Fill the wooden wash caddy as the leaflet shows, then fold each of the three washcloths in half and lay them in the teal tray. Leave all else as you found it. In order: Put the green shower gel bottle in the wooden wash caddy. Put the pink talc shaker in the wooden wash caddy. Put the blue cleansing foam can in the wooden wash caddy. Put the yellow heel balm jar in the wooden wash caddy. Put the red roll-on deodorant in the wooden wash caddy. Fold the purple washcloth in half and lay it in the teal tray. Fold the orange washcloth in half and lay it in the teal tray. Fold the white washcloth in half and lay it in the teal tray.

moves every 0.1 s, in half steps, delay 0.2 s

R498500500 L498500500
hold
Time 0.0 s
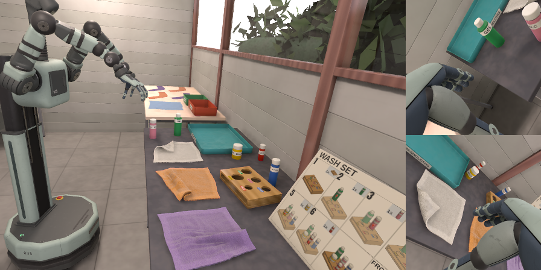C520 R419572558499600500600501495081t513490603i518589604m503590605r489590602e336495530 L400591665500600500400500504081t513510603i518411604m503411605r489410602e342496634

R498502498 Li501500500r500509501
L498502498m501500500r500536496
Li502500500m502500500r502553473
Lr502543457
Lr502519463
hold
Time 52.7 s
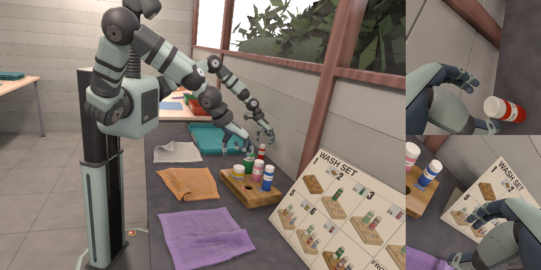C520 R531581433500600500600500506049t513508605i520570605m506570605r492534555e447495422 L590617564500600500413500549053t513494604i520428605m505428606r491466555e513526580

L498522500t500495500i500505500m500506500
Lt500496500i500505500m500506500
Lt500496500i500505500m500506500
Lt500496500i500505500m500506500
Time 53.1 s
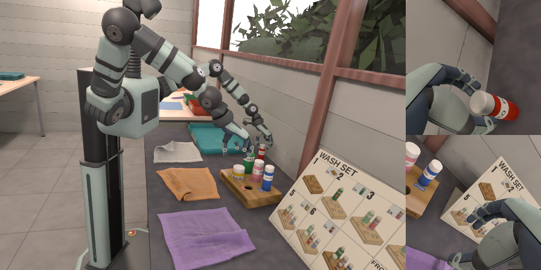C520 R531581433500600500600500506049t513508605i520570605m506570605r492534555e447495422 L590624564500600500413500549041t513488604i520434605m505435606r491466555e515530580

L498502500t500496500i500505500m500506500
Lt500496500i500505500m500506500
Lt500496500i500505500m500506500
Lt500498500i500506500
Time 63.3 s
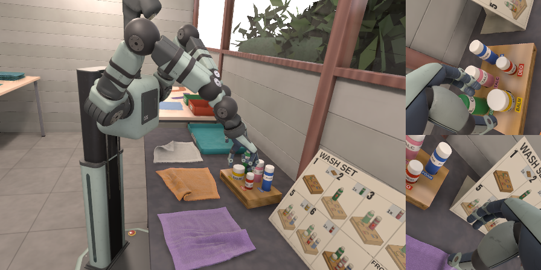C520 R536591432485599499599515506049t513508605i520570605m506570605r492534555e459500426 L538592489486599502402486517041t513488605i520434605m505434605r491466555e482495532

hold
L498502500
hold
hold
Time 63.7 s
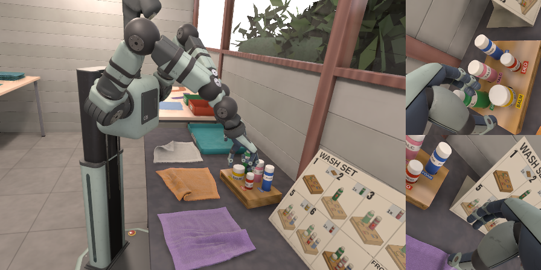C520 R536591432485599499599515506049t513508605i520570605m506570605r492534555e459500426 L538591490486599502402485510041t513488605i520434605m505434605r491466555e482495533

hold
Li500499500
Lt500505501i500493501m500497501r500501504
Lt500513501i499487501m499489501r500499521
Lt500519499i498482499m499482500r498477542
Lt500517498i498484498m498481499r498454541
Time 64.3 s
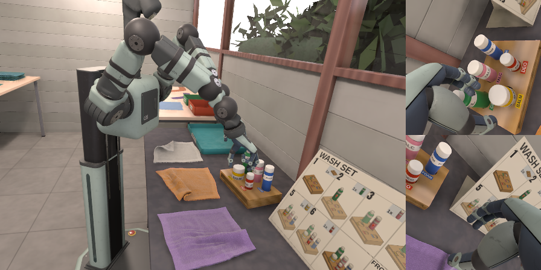C520 R536591432485599499599515506049t513508605i520570605m506570605r492534555e459500425 L537591490485599502402485510044t513489605i520432606m505433606r491467556e482495532

Lr497447523
Lr500469505
Lr501485498
Lr501493498
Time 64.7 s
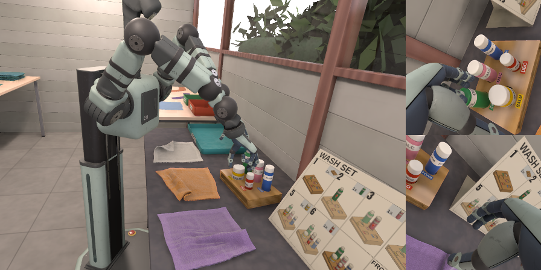C520 R536591432485599499599515506049t513508605i520570605m506570605r492534555e459500425 L537591490485599502402485510081t513509604i518412604m503412606r489426604e482495532

Lr500495499
hold
Rt500497500i499504501m499502500r500500502
Rt500491501i499511501m499508501r500498514
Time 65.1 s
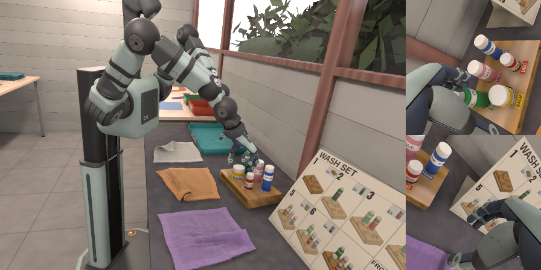C520 R536591432485599499599515506049t513508605i520570605m506570605r492534555e459500425 L537591490485599502402485510081t513510603i518411604m503411605r489410602e482495532

Rt500485500i498515500m498514501r498514538
Rt500485498i498513498m498516500r498542544
Ri499508498m499512499r498555529
Rr500538509
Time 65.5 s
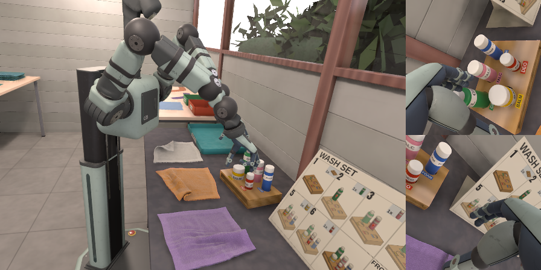C520 R536591432485599499599515506078t512494605i518585605m504583606r490547594e459500426 L537591490485599502402485510081t513510603i518411604m503411605r489410602e482495532

Rr500517499
Rr500508498
Rr500506499 B500499500
B498495503
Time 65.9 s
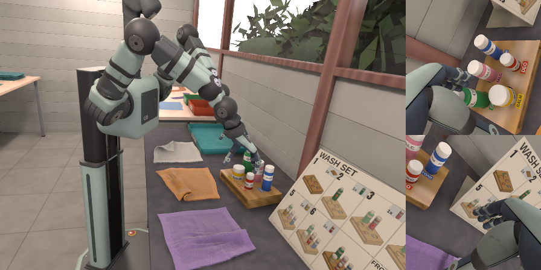C520 R536591432485599499599515506081t512490603i518589604m504589605r489585603e459500426 L537591490485599502402485510081t513510603i518411604m503411605r489410602e482495532

B494487507
B490478511
B487470514
B485463518
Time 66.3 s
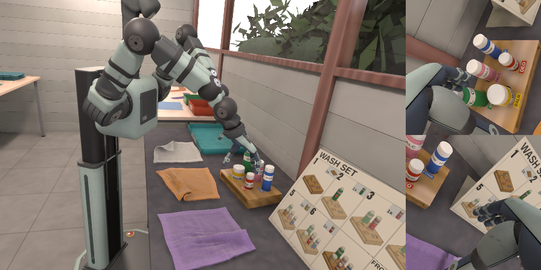C520 R535591431485599499599515507081t512490603i518589604m504589605r489590602e458500424 L536591489485599502402485509081t513510603i518411604m503411605r489410602e480495531

B482457522
B480451525
R498502500 B478446527
B477443529
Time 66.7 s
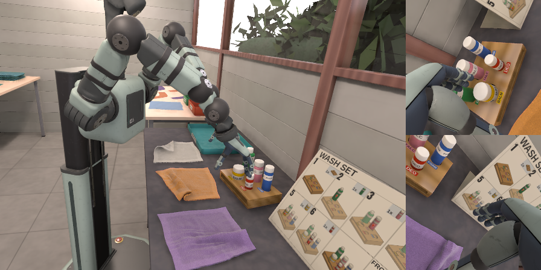C520 R528591423485599498598515513081t512490603i518589604m504589605r489590602e453500413 L525591481485599501401485503081t513510603i518411604m503411605r489410602e469495521

B475439530
B475437531
B475436532
B475436532
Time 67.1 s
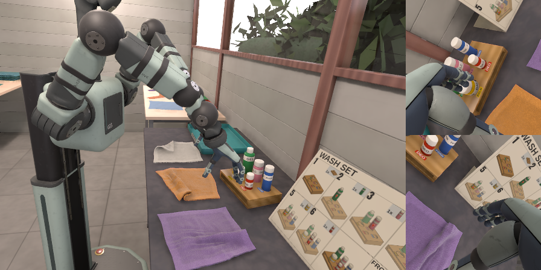C520 R518591409485599496596515523081t512490603i518589604m504589605r489590602e443500389 L509591466485599500401485493081t513510603i518411604m503411605r489410602e447495498

B475438532
B476440530
B477443529
B478448526
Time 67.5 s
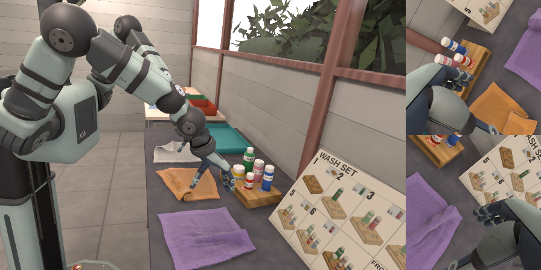C520 R511591397486599495594515531081t512490603i518589604m504589605r489590602e439500373 L497591453485599499402485485081t513510603i518411604m503411605r489410602e435495483

B480453524
B483459520
B486466517
B489474513
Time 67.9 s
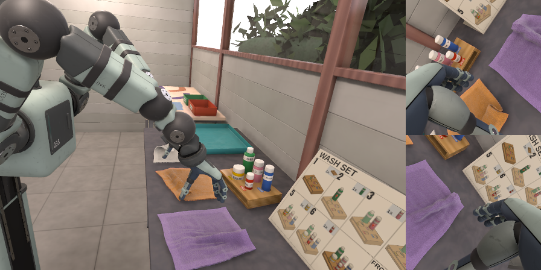C520 R504591384486599494591515539081t512490603i518589604m504589605r489590602e434500352 L486591439486599497404485477081t513510603i518411604m503411605r489410602e420495460

B492481510
B495489506
hold
hold
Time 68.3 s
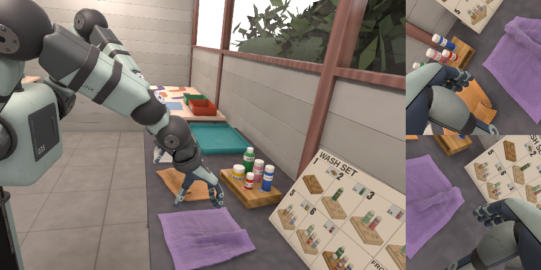C520 R503591379486599494590515542081t512490603i518589604m504589605r489590602e434500346 L482591433486599497405485474081t513510603i518411604m503411605r489410602e416495453

hold
hold
hold
hold
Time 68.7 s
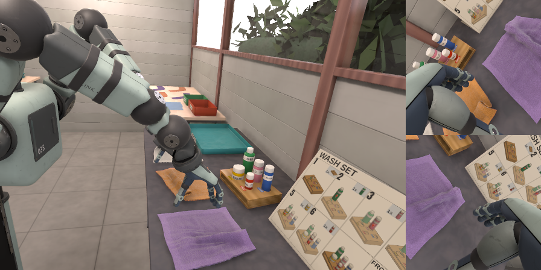C520 R503591380486599494590515542081t512490603i518589604m504589605r489590602e433500345 L482591434486599497405485473081t513510603i518411604m503411605r489410602e415495453

hold
hold
R507522507502500498500t500507501i500497501m500497500r500497500 L511522502500500498500t500498501i500505501m500503500r500503500
R517546513503498495500t500509501i500494501m500494500r500493500 L523546502501502496500t500494501i500509501m500506500r500507500
R530570521503498493500t500508501i500491501m500491500r500491500 L537570501500504492500t500491501i500511501m500509500r500509500
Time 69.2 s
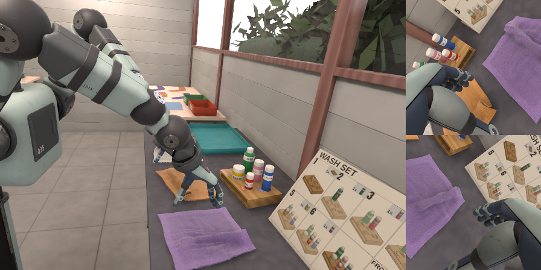C520 R503591379487599494590515542081t512490603i518589604m504589605r489590602e435501345 L483591434486599497405486474081t513510603i518411604m503411605r489410602e417496452

R539584525504498491500t500506500i500491500m500490500r500490500 L547586503500504490500t500489501i500505500m500510500r500510500e568558495
R540592529504496491500t500505500i500496500m500495500r500495500 L550594505502504489500i500504500m500505500r500505500e576572504
R538594527504496491500t500504500i500496500m500495500r500495500 L550594505502504489500i500503500m500505500r500505500e573580510
R538594527504498491500t500506500m500498500 L549592503502504489500i500499500m501500500e565584510
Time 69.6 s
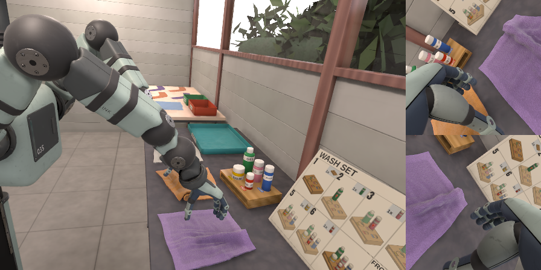C520 R509605383491599496590510543068t513499605i518579605m504580605r490580602e443509348 L490605434490600498404490476069t512502604i518422605m503420605r489420602e426504451

R535590526506498489500t500501500i500499500r500499500 L545590504500504490500t500503500i500503500m500503500e557588512
R526586519504498491500i500499500m500499500r500499500 L535588501500504492500t500505499i500501500m500501500e547584511
R516576511 L523578504501502494500t500500499e533574504
R507558507502500498500 L511560502t500501499e520554498
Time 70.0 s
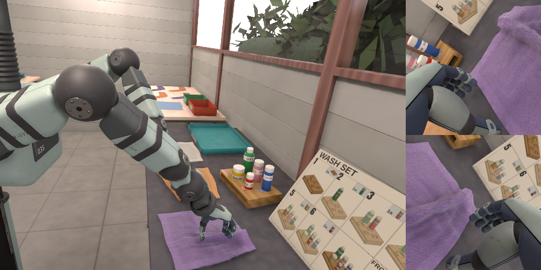C520 R518625389498600499589503545059t513505604i518576605m504576605r490576602e454525353 L501625435497600499402497479062t513498606i518424605m504423605r490424602e441522453

R500540502 L500540500t500498499
R498520500 L498520498t500498500i500502500m500502500
R498508500 Lt500489501i500507500m500504500
Lt500499500i500499500m500501500
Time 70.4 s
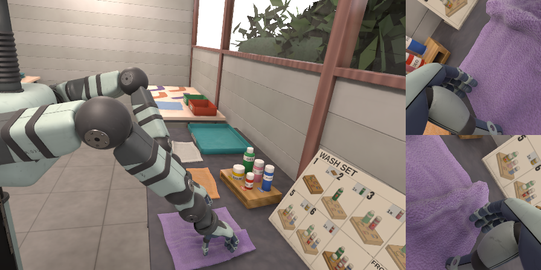C520 R520638390500600500589500546059t513504604i518575605m504576605r490576602e459537355 L505639436500600500402500480062t513499605i518425605m503424605r490424602e446534453

Li500497500m500499500
Lt500503499m500498500
Li500499500
R498502500 L498504500
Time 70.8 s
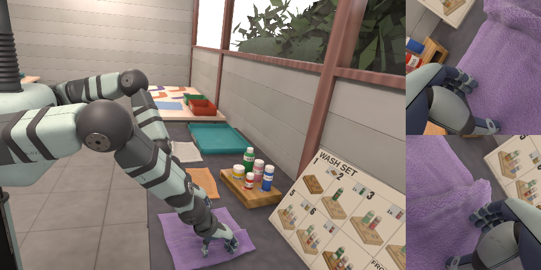C520 R520639390500600500589500546059t513504604i518575605m504576605r490576602e459537355 L505639435500600500402500480058t513496605i518425606m503426605r490424602e446535453

R498506500 L498506500
R498508500 L498508500
R498508500 L498508500
R498508500 L498510500
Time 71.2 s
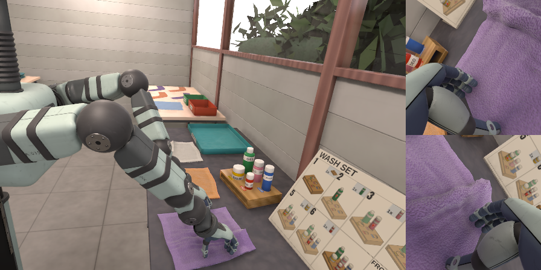C520 R520640391500600500589500546059t513504604i518575605m504576605r490576602e459538355 L505640435500600500402500480059t513496604i518425606m503425605r490424602e446536453

R498510500 L498510500
R500510500 L498510500
R500510500
R498510500 Lm500498501
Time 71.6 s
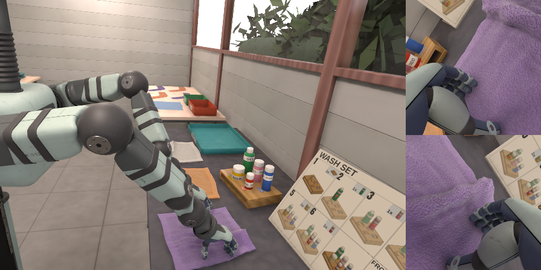C520 R520641391500600500589500546059t513504604i518575605m504576605r490576602e459539355 L505641435501600500402501480059t513497604i518425606m503426605r490424602e447536453

R498510498
Rt500501500
Li500499499
Lm500497500
Rt500504500i500497500m500496500r500496500 Lt500495500i500502500m500503500r500504500
Rt500506500i500496500m500495500r500495500 Lt500493500i500506500m500505500r500505500
R498508498i500495500r500495500 Li500507500r500505500
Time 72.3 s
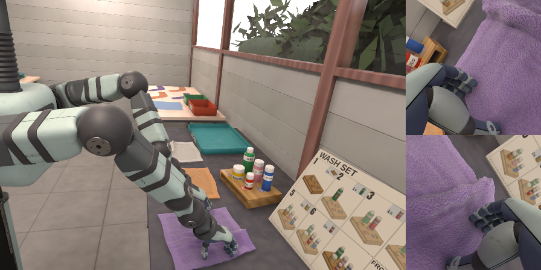C520 R520642391500600500589500546059t513503604i518574605m504575605r490575602e460540355 L505641435501600500402501480059t513497604i518425605m503426605r490425602e447537453

Rt500502500m500495500r500495500 Lm500505500r500505500
Ri500495500m500495500r500495500 Lt500494500i500506500r500505500
Ri500495500r500495500 Lt500494500i500506500m500505500r500505500
Ri500495500m500495500r500495500 Lt500494500r500505500
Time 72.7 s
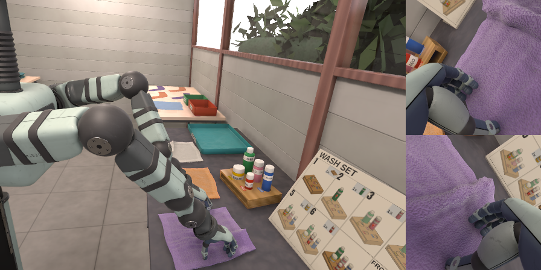C520 R520642391500600500589500546057t513502604i518571605m504573605r490568602e460540355 L505641435501600500402501480053t512494604i518430605m503428605r490432602e447537453

R496510499i500495500r500495500 Lt500494500i500505500r500505500
Rm500495500r500495500 Lt500494500i500505500m500505500r500505500
Ri500495500m500495500r500495500 Lt500494500r500505500
Rr500495500 Li500505500r500505500
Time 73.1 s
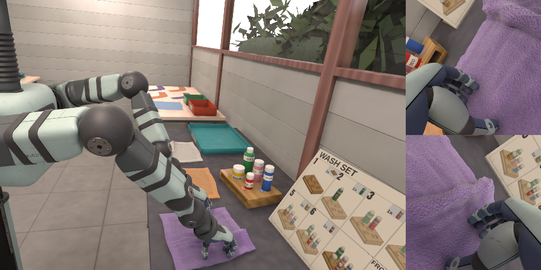C520 R521642391501600500589499546056t513502604i518569606m504572605r490562602e460540355 L506641435501600500402501480048t512492604i518433605m503429605r490438602e447537453

Ri500495500m500495500r500495500 Lt500494500m500505500r500505500
R495510497i500495500r500495500 Li500505500r500505500
Ri500495500m500495500r500495500 Li500505500m500505500r500505500
Ri500495500m500495500r500495500 Lt500494500i500505500r500505500
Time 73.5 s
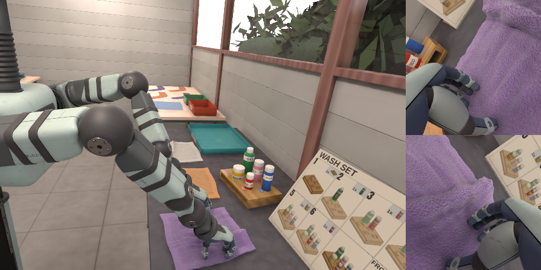C520 R521642391501600500589499546054t513502604i518567606m504570605r490556602e460540355 L506641435501600500402501480045t512490604i518435605m503430605r490444602e447537453

Ri500494500m500495500r500495500 Li500505500m500505500r500505500
Rm500495500r500495500 Li500506500m500505500r500505500
Ri500493499r500495500 Lt500494500i500507500m500505500r500505500
Ri500492499m500495499r500495500 Li500508499m500505500r500505500
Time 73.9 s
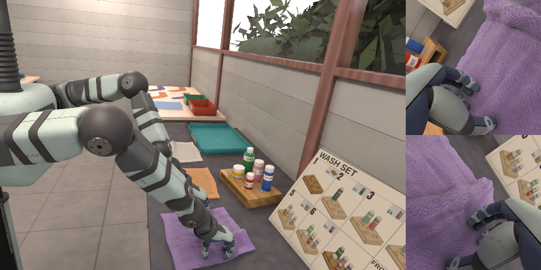C520 R521642391501600500589499546052t513502604i518565606m504568606r490549602e460540355 L506641435501600500402501480042t512488605i518436606m503432605r490451602e447537453

R493510497m500494499r500495500 L492512500t501494500i500503499m500505500r500505500
Ri499494500r500495500 Lt501494500m500505500r500505500
Ri499494499m500495500r500494500 L492510500t500493500m500501500r500506500
Ri500498499m500496500r500495500 Lt500496500i500501500
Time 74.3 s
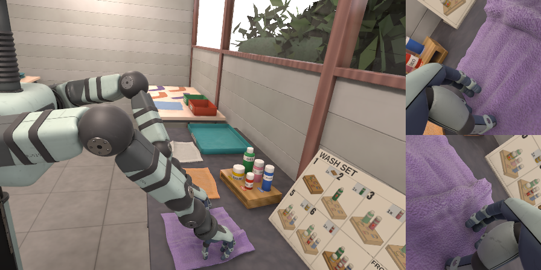C520 R521642391501600500589499546048t513502604i518561606m504565605r490544603e460540355 L506641435501600500402501480038t512487605i518439606m503434606r490456602e447537453

Rm500495500 Lt502482496i500510498m500507498r500485500
Ri500499500 Lt503467489i499519495m500512497
Ri500501500m500495500 Lt505458480i499525491m500516496
Rt500513500i500496499m500497499r500515500 Lt504469483i500521492m500513497r500497500
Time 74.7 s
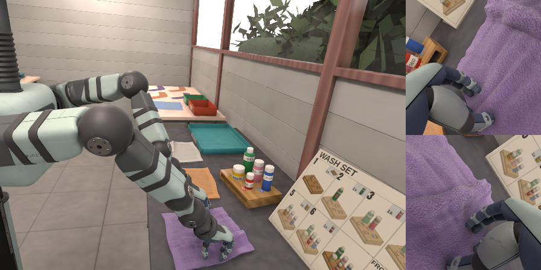C520 R521642391500600500589499546046t513503604i518560605m504563605r490539603e460540355 L505641435501600500402501480017t513471602i517446604m503438604r489449602e447537453

Rt502530496i499487496m500493497r500517500 Lt504476486i500520493m501510498r500502500
Rt504544488i499478493m500488496 Lt503476485i498520492m501508498r500504500
Rt504544484i499477492m500485496r500504500 Lt502475485i493520492m500509498r500504500
Rt504531486i500483494m500486497r500496500 Lt502474484m500510497r500504500
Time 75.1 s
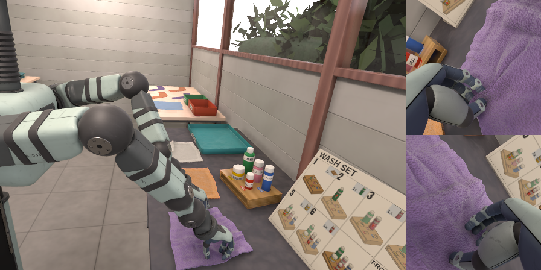C520 R520642391500600500589500546016t513524602i517548602m503557603r490553602e460540355 L505641436501600500402501479002t516463600i525451604m504447603r489447602e447537453

Rt503525487i500483493m501487497r500494500 L496508499t503473484i493520491r500504500
Rt505526486i502481493m501487497r500494500 L496510501t504472483i494522490m500510497r500504499
R497508496t505528484i502479491m501487496r500494500 Lt504472482i495524489
Rt504529483i499478490m500487495r500494500 Lm501510496
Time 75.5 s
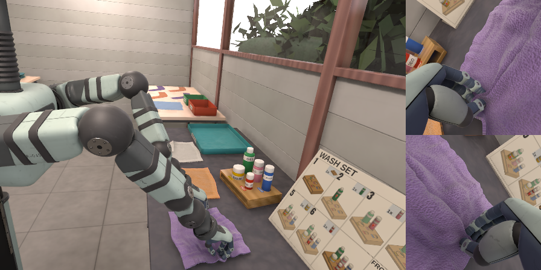C520 R520642391500600500589500546004t513531601i516546603m504549603r490548602e460540355 L505641435501600499402501480001t513463601i520449605m503448604r489451603e447537453

Rt504531482i499477489m500486495r500495500 Lt506471481i497525488m502511496r500502500
Rt504532481r500496500
Rt504534481i498476488m499486494r500496500 Lt506470481
Rt504535480i498476488m498486493 Li497525487m500511495r500502500
